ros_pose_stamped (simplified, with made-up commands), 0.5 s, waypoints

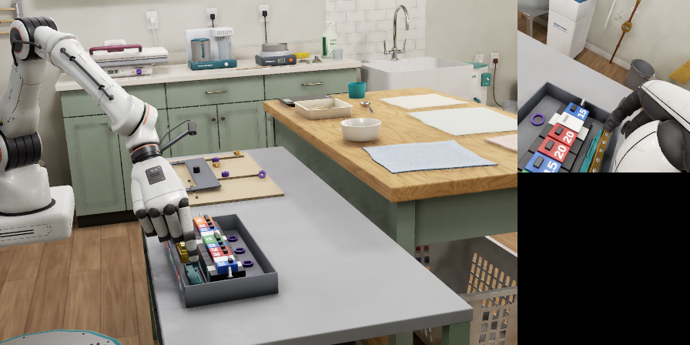R 459 -595 91, 22 7 -97, 3 -100 -6, 58, tips 22 14 177, 22 122 178, 9 64 89, -14 61 79, -31 59 72. Base. Camera 339 -1883 605, 20 94 -27, 97 -23 -5
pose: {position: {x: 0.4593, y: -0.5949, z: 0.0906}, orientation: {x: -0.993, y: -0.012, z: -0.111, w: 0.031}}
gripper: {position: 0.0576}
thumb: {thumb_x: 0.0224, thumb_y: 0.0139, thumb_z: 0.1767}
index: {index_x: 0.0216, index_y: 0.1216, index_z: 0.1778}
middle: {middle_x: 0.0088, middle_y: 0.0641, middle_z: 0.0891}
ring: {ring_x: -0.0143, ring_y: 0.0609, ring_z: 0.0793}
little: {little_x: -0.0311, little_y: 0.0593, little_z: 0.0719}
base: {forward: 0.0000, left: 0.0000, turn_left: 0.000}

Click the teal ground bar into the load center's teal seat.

pose: {position: {x: 0.4591, y: -0.5954, z: 0.0713}, orientation: {x: -0.994, y: -0.013, z: -0.108, w: 0.026}}
gripper: {position: 0.0426}
thumb: {thumb_x: 0.0235, thumb_y: 0.0300, thumb_z: 0.1757}
index: {index_x: 0.0226, index_y: 0.1061, index_z: 0.1771}
middle: {middle_x: 0.0088, middle_y: 0.0642, middle_z: 0.0890}
ring: {ring_x: -0.0146, ring_y: 0.0606, ring_z: 0.0794}
little: {little_x: -0.0304, little_y: 0.0589, little_z: 0.0724}
